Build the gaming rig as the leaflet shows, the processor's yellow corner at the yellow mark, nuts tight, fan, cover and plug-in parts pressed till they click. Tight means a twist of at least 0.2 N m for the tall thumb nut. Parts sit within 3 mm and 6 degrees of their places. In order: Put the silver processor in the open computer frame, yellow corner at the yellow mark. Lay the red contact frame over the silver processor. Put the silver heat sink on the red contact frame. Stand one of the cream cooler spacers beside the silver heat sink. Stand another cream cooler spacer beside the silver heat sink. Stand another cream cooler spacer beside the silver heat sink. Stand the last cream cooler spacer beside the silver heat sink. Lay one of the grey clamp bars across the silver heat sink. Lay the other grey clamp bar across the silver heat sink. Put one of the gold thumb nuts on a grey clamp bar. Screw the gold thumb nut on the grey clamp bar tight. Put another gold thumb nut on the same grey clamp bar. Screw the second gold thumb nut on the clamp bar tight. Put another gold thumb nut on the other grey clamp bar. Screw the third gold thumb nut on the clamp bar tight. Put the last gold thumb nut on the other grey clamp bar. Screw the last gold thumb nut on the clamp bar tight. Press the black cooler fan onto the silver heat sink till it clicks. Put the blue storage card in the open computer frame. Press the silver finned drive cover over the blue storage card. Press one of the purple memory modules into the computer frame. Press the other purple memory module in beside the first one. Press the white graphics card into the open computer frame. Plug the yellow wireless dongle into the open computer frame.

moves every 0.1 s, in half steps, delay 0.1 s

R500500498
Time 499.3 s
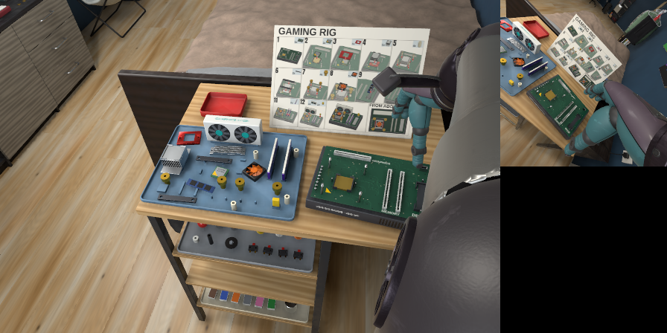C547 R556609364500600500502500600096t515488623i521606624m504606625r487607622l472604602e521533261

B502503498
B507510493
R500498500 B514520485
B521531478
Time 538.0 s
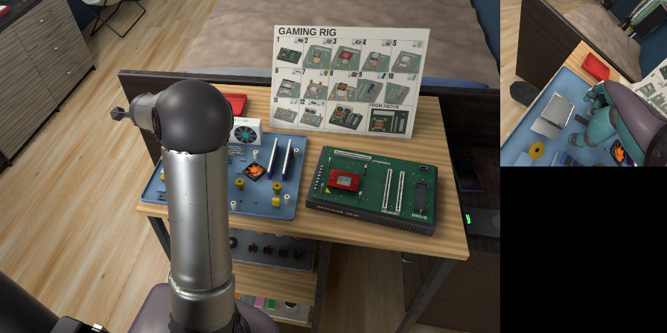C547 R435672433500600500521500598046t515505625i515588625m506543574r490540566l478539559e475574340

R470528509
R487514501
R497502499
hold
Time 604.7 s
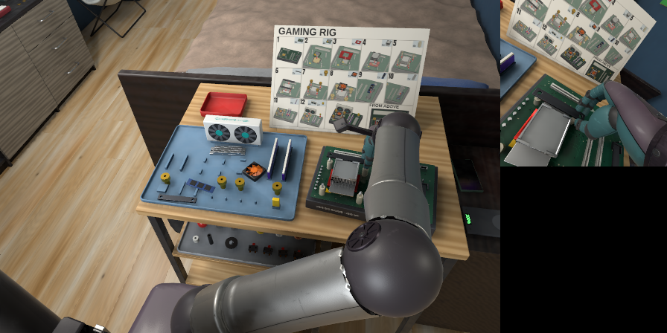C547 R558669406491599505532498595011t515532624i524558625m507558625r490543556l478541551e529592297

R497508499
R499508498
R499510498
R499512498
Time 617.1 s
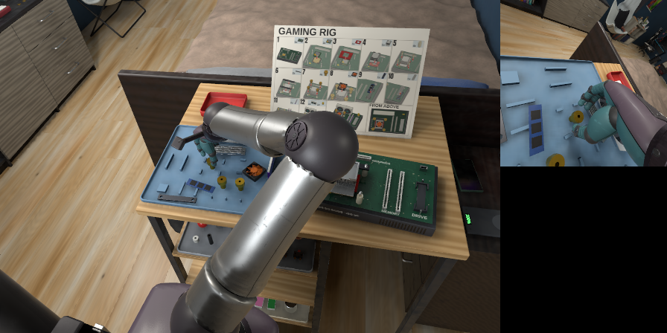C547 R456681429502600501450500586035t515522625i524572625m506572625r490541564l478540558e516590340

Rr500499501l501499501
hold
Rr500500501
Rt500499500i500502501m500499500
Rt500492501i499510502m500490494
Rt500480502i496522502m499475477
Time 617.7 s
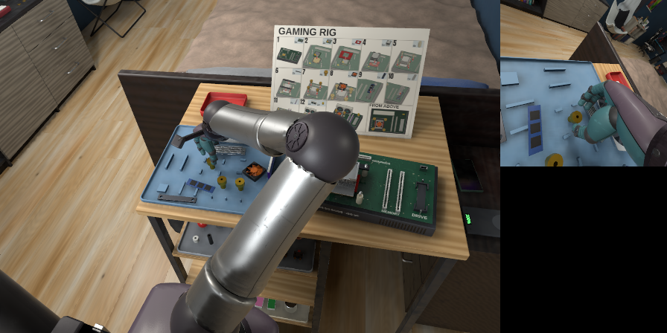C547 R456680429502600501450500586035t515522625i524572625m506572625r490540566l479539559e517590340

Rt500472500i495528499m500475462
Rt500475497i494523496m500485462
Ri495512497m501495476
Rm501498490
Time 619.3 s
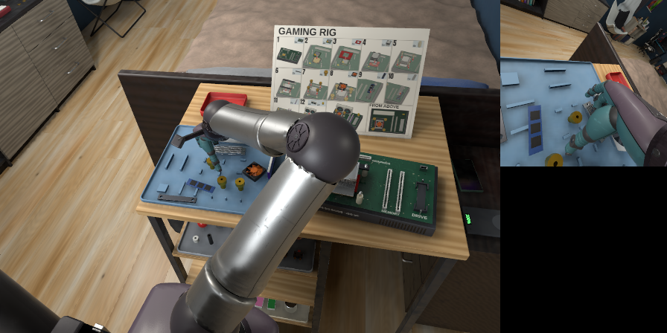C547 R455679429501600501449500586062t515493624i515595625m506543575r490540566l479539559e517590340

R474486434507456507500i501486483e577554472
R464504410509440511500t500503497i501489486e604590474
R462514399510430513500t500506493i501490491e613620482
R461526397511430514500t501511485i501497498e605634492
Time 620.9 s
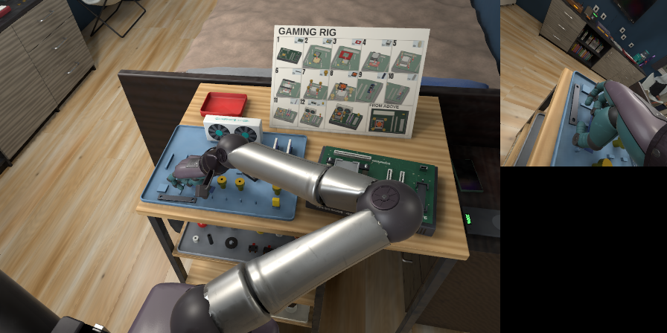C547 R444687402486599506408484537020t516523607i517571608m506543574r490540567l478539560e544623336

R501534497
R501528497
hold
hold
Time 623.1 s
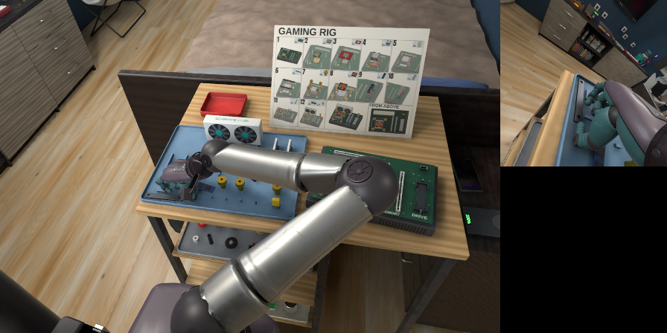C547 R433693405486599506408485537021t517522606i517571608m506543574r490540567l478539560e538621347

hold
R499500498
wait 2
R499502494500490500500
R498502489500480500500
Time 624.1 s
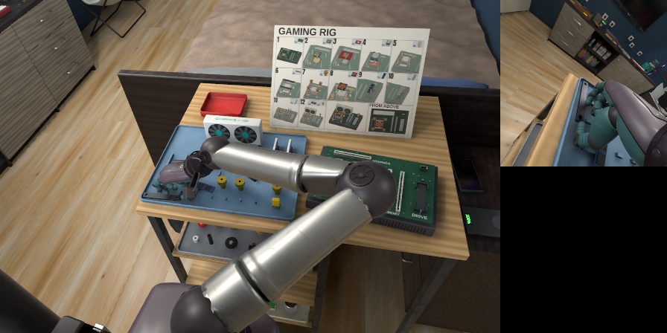C547 R432693404485599505405484527020t516523606i517571608m506543574r490540567l478539560e539626350

Rt502500501
hold
R496502498
R487502498
R483502499
Rt502500501
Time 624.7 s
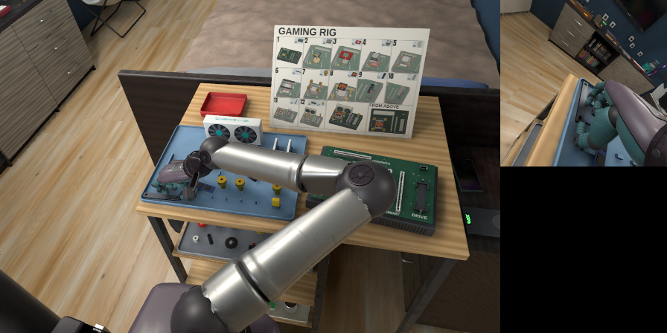C547 R432693404485599505405484527021t516522607i517571608m506543574r490540567l478539560e539627350

hold
Rt503503500
Rt503503499
Rt503504499
hold
R493504497t503505499
R496502498500500500500t503506499
R495494496498502497500
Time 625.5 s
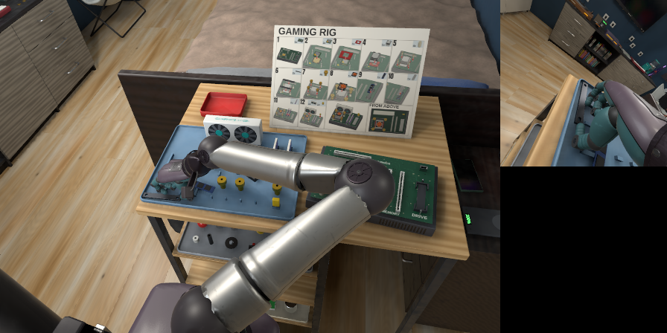C547 R431693404485599505405484527023t516520607i517571608m506543574r490540567l478539560e538626351

R493484497497502490500t503506499
R490476499496500486500t502507498
R488470500498500485500
R488470500498500485500
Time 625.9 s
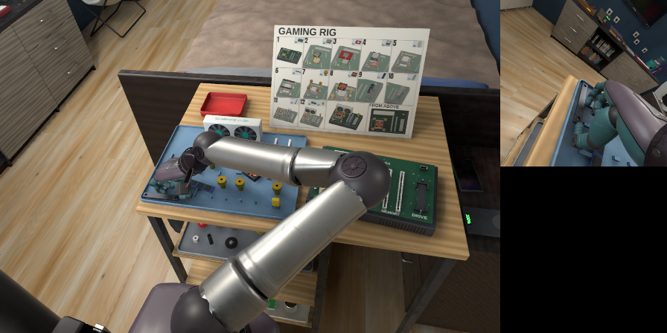C547 R431691404491600503404490527022t518520607i517571608m506543574r490540567l478539560e536622351

R487470501498500485500t500507498
R486472499497500483500t500508498
R484474500498500485500t499508498
R486480499498500489500
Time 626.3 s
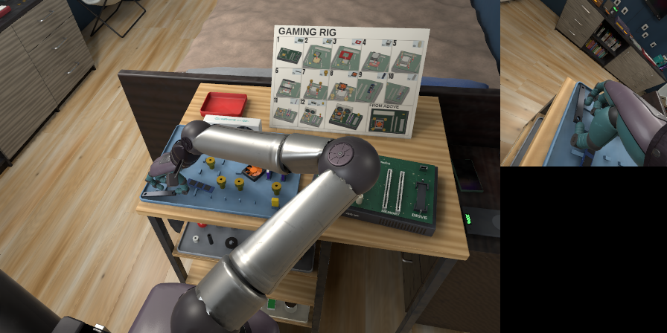C547 R430686404500600501404500527021t518521607i517571608m506543574r490540567l478539560e530614353

hold
hold
Rt500509497
hold
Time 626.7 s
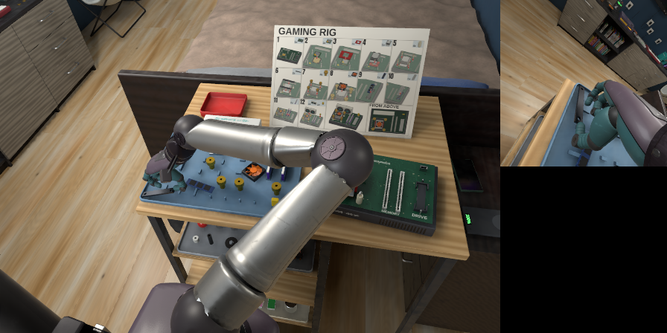C547 R430684404504600501404503527021t517521607i517571608m506543574r490540567l478539560e527610353

hold
R494498506502488499500
R496498512502476499500e509548530
R495500519500464500500t501508498e509564541
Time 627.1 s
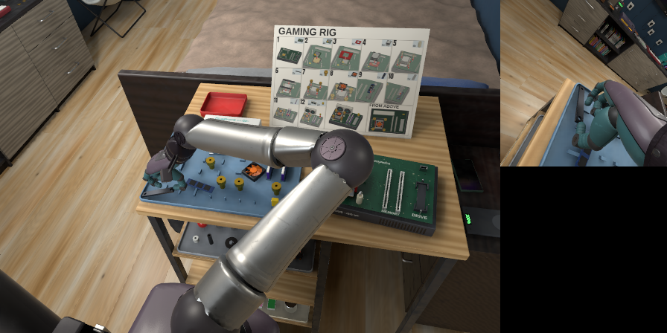C547 R430684405504600501403504525020t516522606i517571608m506543574r490540567l478539560e527611353

R494500520500460500500e504566545
R492500521500460500500
R490500518501460502500t501508499
R489500516501460502500
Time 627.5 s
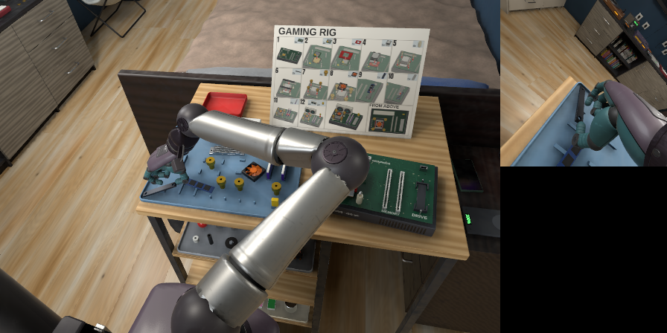C547 R430684408504600502400504503020t517522606i517571608m506543574r490540567l478539560e528621360

R488502514500462500500
R487500510500472500500
hold
hold
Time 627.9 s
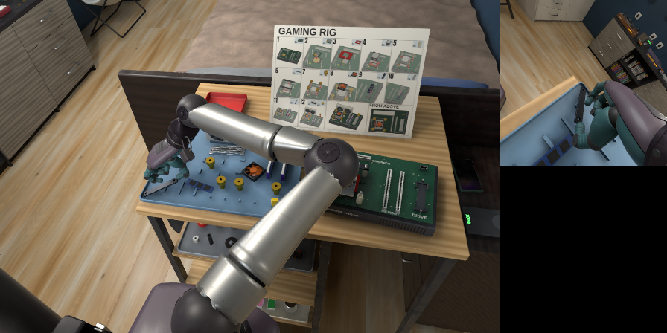C547 R430684411503600503401504484022t517521607i517571608m506543574r490540567l478539560e526627366

hold
hold
R493500504498488501500t500510497
R494502513499474503500
R494502520499464503500
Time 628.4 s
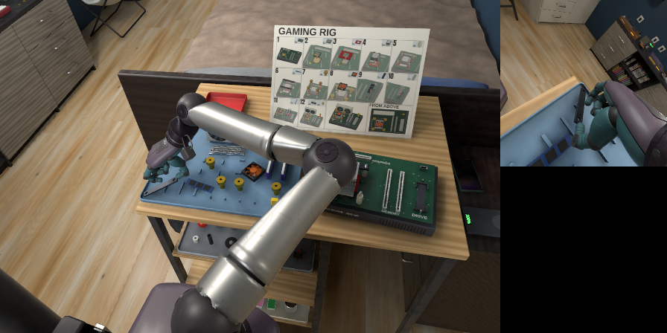C547 R430684412503600503402503480022t517521607i517571608m506543574r490540567l478539560e525628367

R491502524499460503500
R490502522499460503500e462534542
R489502521499462503500e461534540
R496508516499474505500t500503499
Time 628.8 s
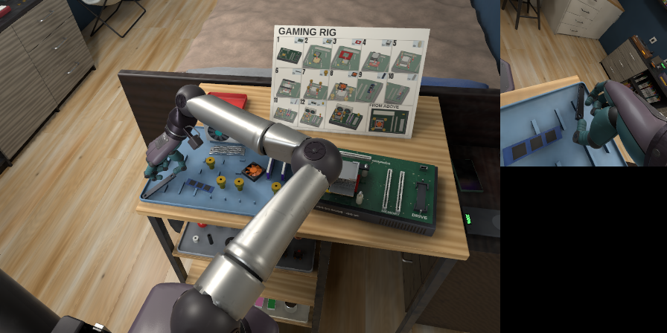C547 R428685416501600503409502459015t517527605i517571608m506543574r490540567l478539560e521633373

R501514509495486508500t500501500
R505520504495494510500t500499500
R505522501493498511500t500498501
R507522500494500513500t500497501
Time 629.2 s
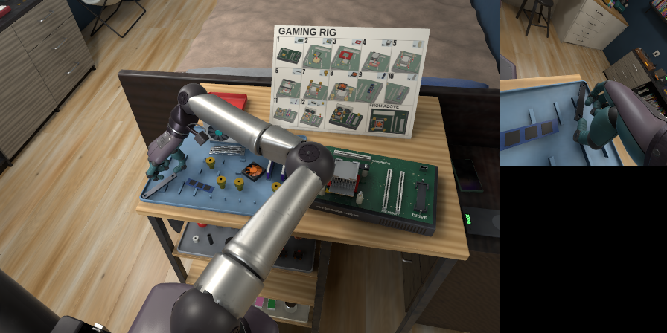C547 R428687418496600500413497451015t517528605i517571608m506543574r490540567l478539560e518639376

R507520500493500511500t500496501
R511514503496500509500t500496501
R515506505t500497500
R513500506
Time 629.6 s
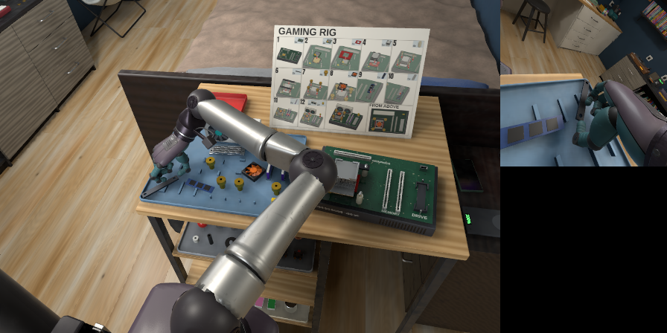C547 R429691418490599497413489451019t517523607i517571608m506543574r490540567l478539560e520644376

R508494502500500500500
R503480501
R501462497
R501450497
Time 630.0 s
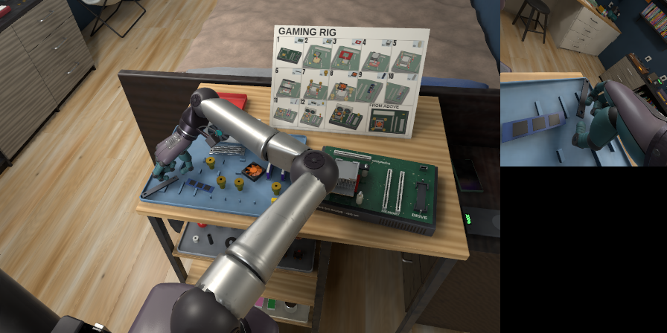C547 R430689419489599496413489451020t517522606i517571608m506543574r490540567l478539560e520644375

R501450497e496482500
R501466497
hold
hold
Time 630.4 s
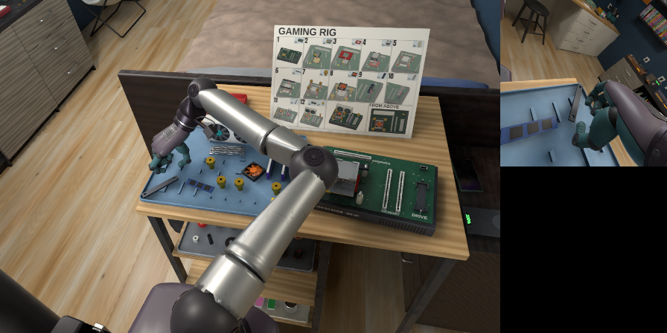C547 R430682419489599497414489451020t517522606i517571608m506543574r490540567l478539560e520641375

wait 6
Rt500499501i500501502m500500501
Rt501495509i500508510m500501512
Rt502483516i501521516m499515535
Rt499472515i505529513m499537546
Rt500473508i507523506m501557537
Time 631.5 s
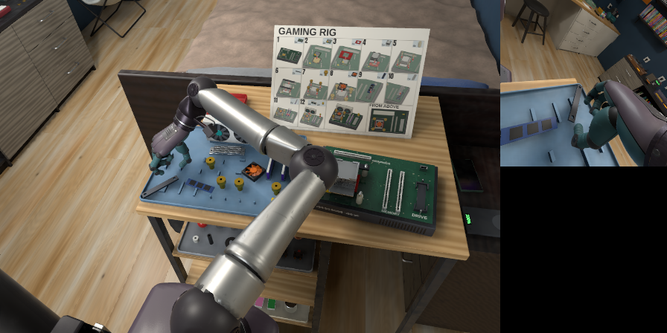C547 R430682419490599496413489451032t518516615i516581619m505545589r490540567l478539560e520641375

Rt499482501m502547516
Rt498493499i503504499m501528502
Rt498497499m500511499
hold
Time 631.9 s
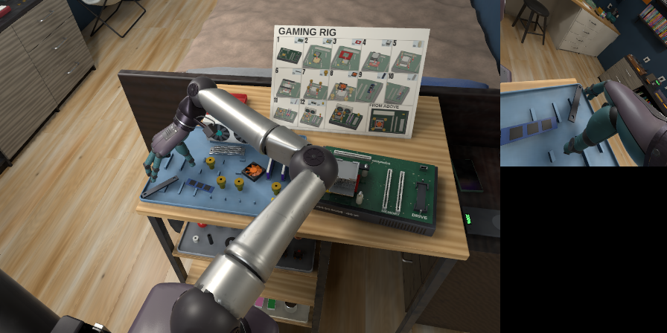C547 R430682419490599496413489451096t517489623i523605625m506602625r490540567l478539560e520641375

hold
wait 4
R502498496500510500500t500513502i500490502m500493500
R502498496501520497500t500518501i500483501m500488500
R502498496501538497500t500516501i500485501m500488500
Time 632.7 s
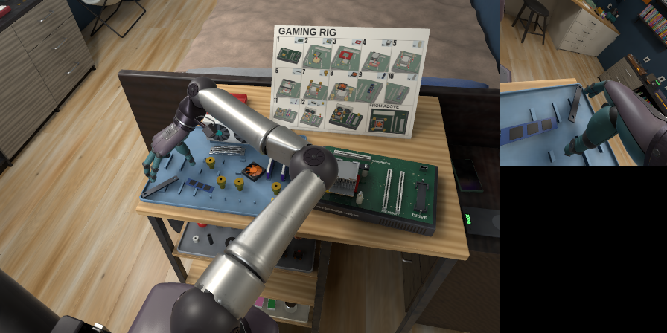C547 R430682419490599497413489452096t515490623i524604625m506605625r490540567l478539560e520641375

R500500496501552497500t500512500i500489500m500488500
R500500496501566497500t500514500i500488500m500488500
R499500494501572495500t500514500i500488500m500488500e539446446
R499500494501576495500t500512500i500489500m500488500
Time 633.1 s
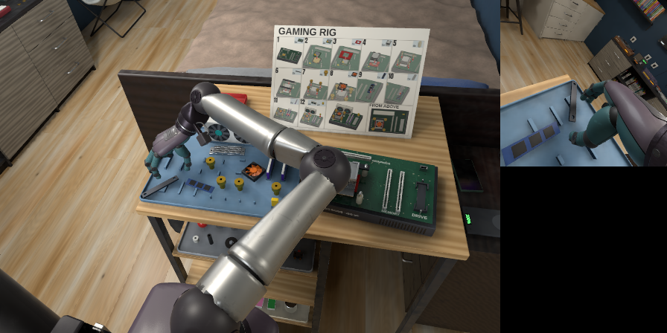C547 R430682419491600499403491477061t515510624i524585626m506588625r490540567l478539560e526636369

R499500494500578496500t500509500i500488500m500488500
R500500496500578496500t500507500i500495500m500488500
R500502496498578497500t500502500i500494500m500493500
R500502496498578497500t500502500m500495500
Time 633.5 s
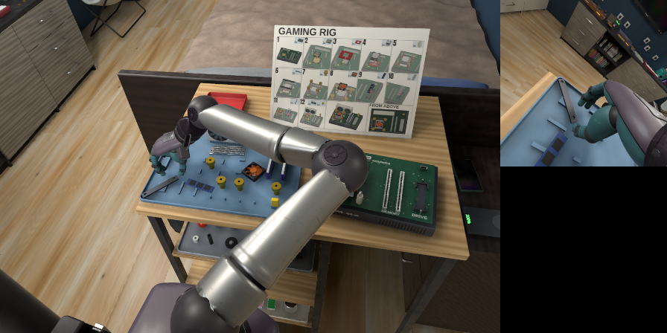C547 R430682418495600502402495521033t515524624i524570626m506573625r490540567l479539560e529622360

R500504496498578497500t500503499i500497499m500499499r500500499l500500499e419352444
R498504497496574498500t501513497i499493498m500494498r500500497l500500498
R498506497496568498500t500503500i500498500m500498500r500500499l500500499
R498506497496556498500t501508498i500495499m500495499r500500498l501500498
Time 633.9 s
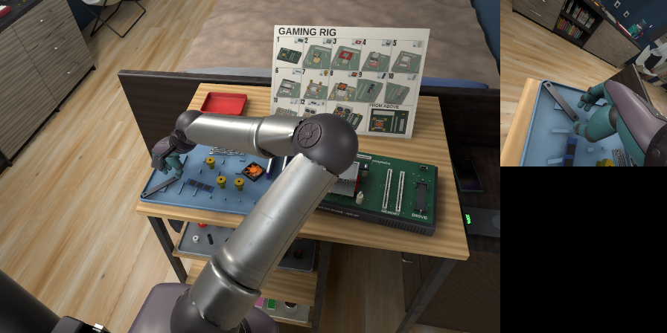C547 R430683418499600502421498561023t515529623i523566625m506568624r490540565l478539559e518598351

R501504497499542498500t499494501i501503501m500502501r500500501l501500501
R501502497500524500500t499495501
Ri500504501r500500502
hold
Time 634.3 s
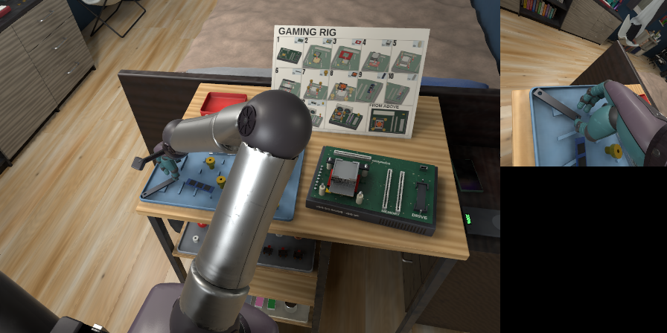C547 R430684418500600500441500580022t515529624i524566625m506567625r490540565l479539559e500583345

hold
R501508497
R502518499500502500500
R502526499
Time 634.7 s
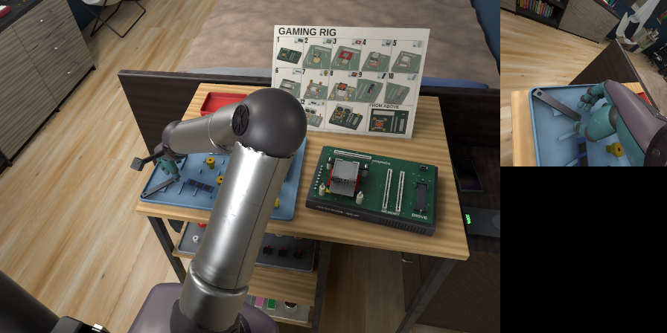C547 R430685418500600500442500581026t515527624i524567625m506568625r490540566l479539560e499583345

R502524499
hold
hold
R501500497
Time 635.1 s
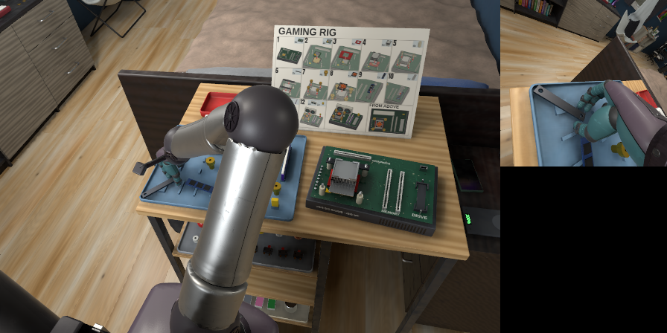C547 R430689418500600500442500582026t515527624i524567625m506568625r490540566l479539560e497583347

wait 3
Rt500505500i500495500m500496500
hold
Rt500505500i500495500m500496500
Rt500504500i500495500m500496500
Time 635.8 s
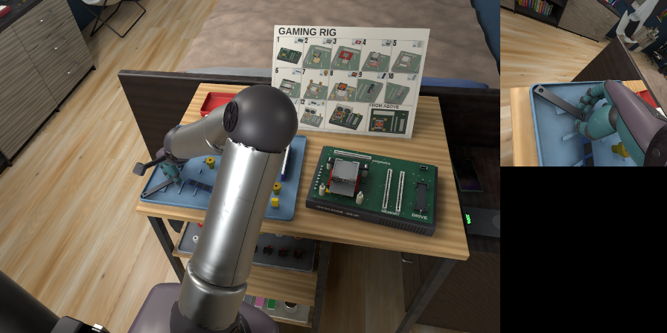C547 R430689418500600500442500582018t515531624i524563625m506564625r490540566l479539560e496582347

Rt500504500i500495500m500496500
Rt500502500i500499500m500496500
Rt500499500m500495500
Rt501506498i499496498m500499499
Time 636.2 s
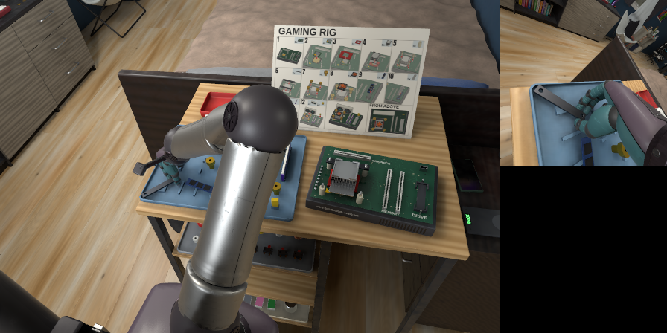C547 R430689418500600500442500582014t515532625i524561626m506561625r490540566l479539560e496582347

Rt501513496i499492498m500497498r500500497l500500498
Rt502520493i499490497m500494496
R501496497m500492497r500500497l501500497
R501492497i498490497r500500497l501500497
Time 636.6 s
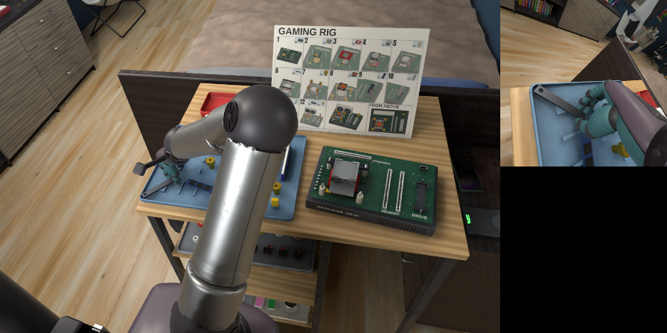C547 R430689418500600500442500582011t515534624i524559626m506560625r490540564l479539558e496582347

R501486497i498490496r500500497
R501482497r500500497l500500498
R501482497i498489496r500500497l500500498
hold
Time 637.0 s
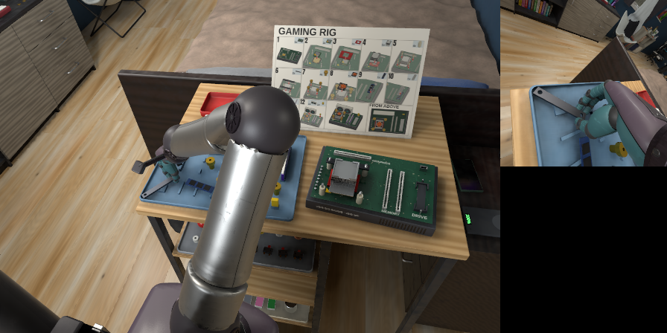C547 R430687418500600500442500582011t515534624i524560625m507560625r491540560l479539555e497582346

Rr500501497l500501498
hold
hold
R503478498r499501499l500501499
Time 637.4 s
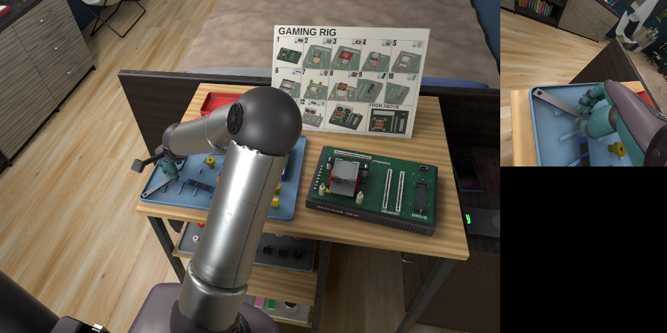C547 R430686418500600500442500582011t515534624i524559626m507560625r491541557l479540552e498582345

R508454498
R524422493500504500500e543494451
R543398486500510500500m499494497r500501499l500501499e550490428
R571386478499516503500t502512496
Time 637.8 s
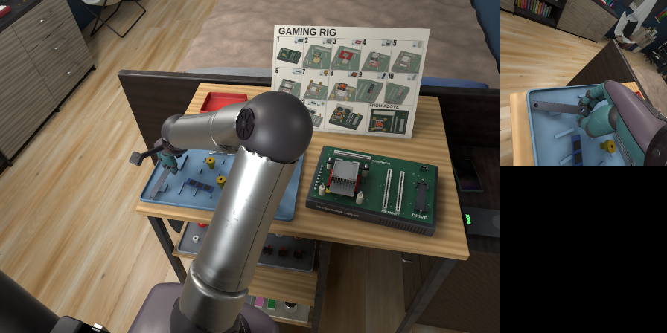C547 R432678418500600500443500582000t516544621i523553624m506554623r490541557l478541552e501582342

R594386471499522503500i499496499m500498499r500502499
R616396464499526505500t499492504i501501502m501500503r500498510l501497509
R629408461499530505500t500494504e551506368
R639422460499532505500i500498501m500499502e553518372
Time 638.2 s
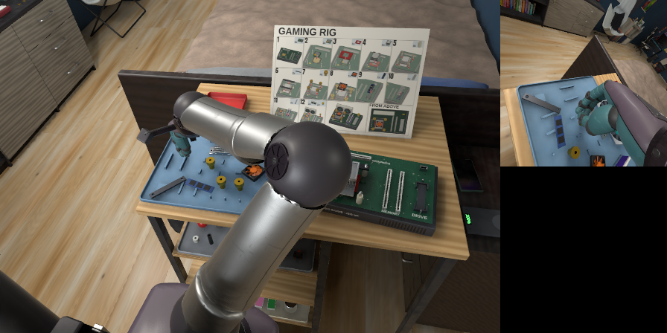C547 R448660413498600501454498589000t515543622i524554625m506554624r490541561l479539555e510579323

R645432458499534505500t500501501i500497500m500496500l500500502e549526377
R633446461500530504500t500501500i500499500m500498500
R587466473499520503500t501509497i499496498m500495498r500501498l500501498
R541486487t502516494i498492497m499492496r500500497l501500497
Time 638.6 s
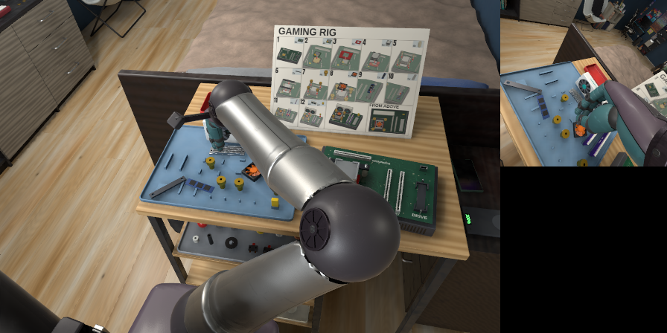C547 R470649407494600502472497596000t515541624i524552625m506552625r490540566l479539560e518583302

Rt502518493i498491497m499491496r500500497l501500497
Rt501508497i499496498m499496498r500500497l501501497
Rt500501500i499499500m500499500r500500497l501500497
Rr500500497l500500498
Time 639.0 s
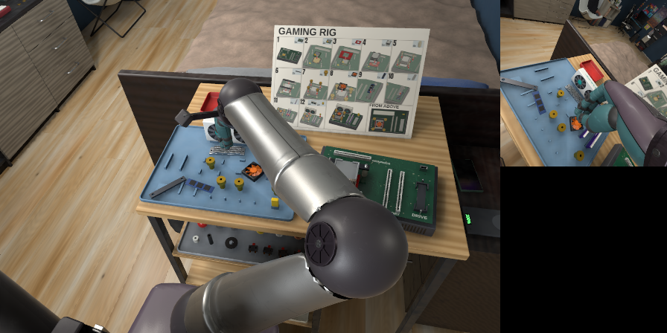C547 R473648406494600501474498596000t515544623i524551625m506550625r490540562l479540556e519584298

R496502498t500502499m500500499r500501498l500501498
R490506499498498501500t500504499i500497499m500498499l499501499
R484512500497496502500l500501500
R478520502493494504500r500501501l500500501e496496524
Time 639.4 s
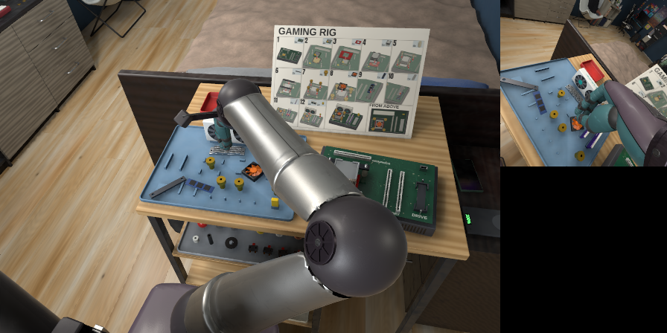C547 R472648406494600500473498596000t515542624i524551626m506551625r490541559l479540554e519584299

R473526502491492505500e492492529
R466532502490490503500e487490536
R459536502489490505500e487488543
R453540500489488505500e482488548
